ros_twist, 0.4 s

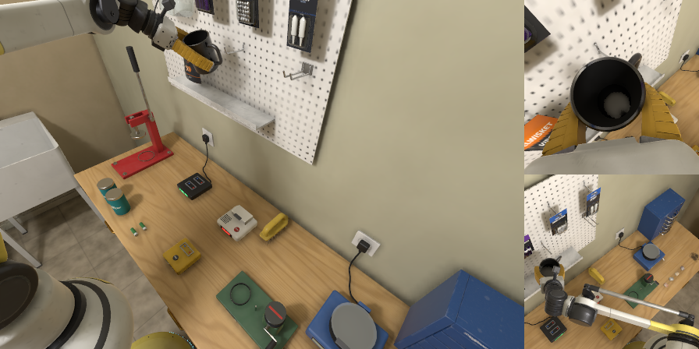R 669 -340 652, 31 -76 -58, -95 -25 -18, 77. Camera -146 -476 921, 72 -5 -69, -3 -100 4

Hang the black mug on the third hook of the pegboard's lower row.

twist: {linear: {x: 0.018, y: -0.019, z: -0.004}, angular: {x: 0.00, y: 0.00, z: 0.00}}
gripper: {position: 0.068}
